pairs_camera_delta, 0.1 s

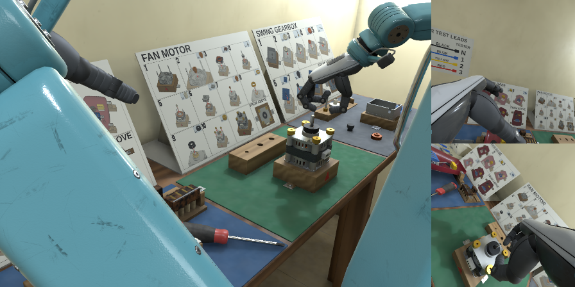R 235 -66 897, -1 90 44, -94 -16 31, 14, tips 17 27 106, 17 67 108, 6 43 74. L -132 -63 382, 32 11 94, 89 32 -33, 96, tips 15 12 123, 21 -106 124, 4 -106 125. Base. Camera 484, 2 -90 -43

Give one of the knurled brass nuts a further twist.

R: position x=-15 y=-2 z=-1 rotation rx=+0.2 ry=-20.0 rz=-9.2 grip=-1 thumb thumb_x=+0 thumb_y=+0 thumb_z=+0 index index_x=+0 index_y=+0 index_z=+0 middle middle_x=+0 middle_y=+0 middle_z=+0 | L: position x=+0 y=+0 z=+0 | base forward=+0 left=+0 turn_left=+0.0
